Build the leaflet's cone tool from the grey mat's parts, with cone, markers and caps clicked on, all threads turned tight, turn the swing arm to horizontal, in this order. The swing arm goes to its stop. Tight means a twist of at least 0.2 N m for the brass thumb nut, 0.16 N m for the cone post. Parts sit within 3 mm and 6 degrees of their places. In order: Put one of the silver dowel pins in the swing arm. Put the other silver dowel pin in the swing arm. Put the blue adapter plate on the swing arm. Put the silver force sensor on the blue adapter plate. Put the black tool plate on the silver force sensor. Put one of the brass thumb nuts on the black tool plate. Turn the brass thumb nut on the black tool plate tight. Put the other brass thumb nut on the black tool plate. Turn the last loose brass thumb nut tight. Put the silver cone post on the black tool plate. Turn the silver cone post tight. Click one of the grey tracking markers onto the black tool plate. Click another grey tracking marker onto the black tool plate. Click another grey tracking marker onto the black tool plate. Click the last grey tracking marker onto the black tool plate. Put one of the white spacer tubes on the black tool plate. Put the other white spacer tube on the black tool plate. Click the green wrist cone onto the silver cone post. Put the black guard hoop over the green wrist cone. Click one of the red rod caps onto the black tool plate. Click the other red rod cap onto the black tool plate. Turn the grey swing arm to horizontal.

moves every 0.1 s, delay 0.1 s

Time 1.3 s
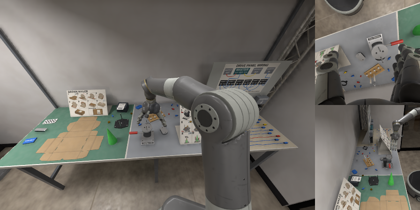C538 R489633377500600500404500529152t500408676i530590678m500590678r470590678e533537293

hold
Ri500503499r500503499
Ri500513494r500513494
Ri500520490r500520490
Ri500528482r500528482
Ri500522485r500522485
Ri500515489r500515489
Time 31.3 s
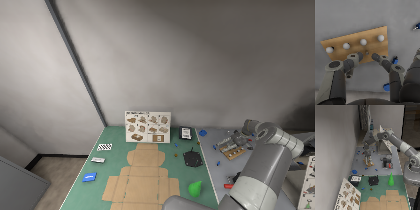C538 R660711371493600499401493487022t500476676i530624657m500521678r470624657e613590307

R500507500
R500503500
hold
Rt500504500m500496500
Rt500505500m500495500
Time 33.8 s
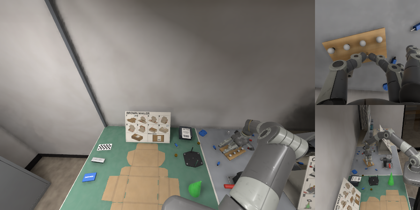C538 R660707369493600499401493488004t500485675i530607671m500512678r470598675e613586305

R498466466500503500500i500494504r500499500
R497464459499503501500
R497464456499503501500e488460472
R497465455499503501500i500499500r500498501
R496465455499503501500i500502499
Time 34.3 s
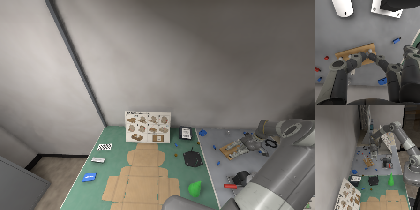C538 R658688348494600500400494493004t500485675i530601674m500512678r470597675e608564291

R496466454499503501500i500501499
R497467453499503501500i500499500
R497469452499503501500i500500499r500499500
R496472451499503501500i500498501
R496476451499503501500i500496502
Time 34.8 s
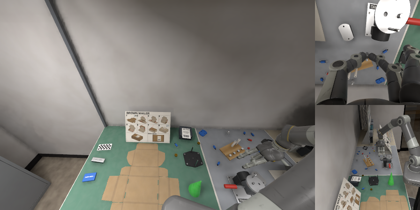C538 R656670322494600500400494499004t500485675i530601673m500512678r470594677e598545274

R494483455499503501500
R491491461
R486501469500502501500
R482510478
R484515487
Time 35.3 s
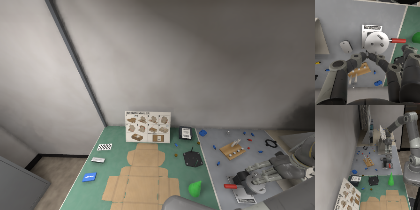C538 R650665301493600501400493504004t500485675i530597676m500512678r470594676e588536262

R489517494
R495511498499501500500
hold
R499500500
hold
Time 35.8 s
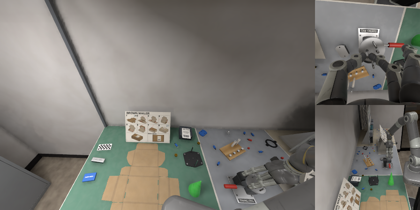C538 R646671299493600500400493505004t500485675i530597676m500512678r470594676e587536261

R500501500
R500504499
R499508499
R499509500
R500508500
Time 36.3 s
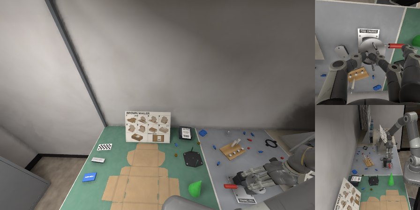C538 R646673298493600500400493505004t500485675i530597676m500512678r470594676e588536261

R500506500
R500505500
R500504500
R500503500
hold
